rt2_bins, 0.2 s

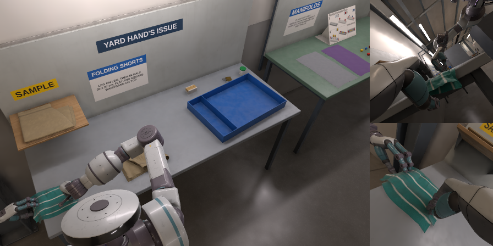R 650 115 840, 2 3 -100, 97 23 3, 0, tips 20 55 153, 30 64 155, 5 57 153. L 710 322 814, 0 -82 -58, 0 58 -82, 70, tips 21 -13 153, 30 -102 155, 6 -104 155. Base. Camera -345 8 2328, 57 -38 -73, -53 -85 2

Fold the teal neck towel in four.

0 128 128 128 128 128 128 255 128 128 128 128 128 128 128 128 128 128 116 128 128 128 128 125 128 125 128 128 131 128 128 129 128 128 128 128
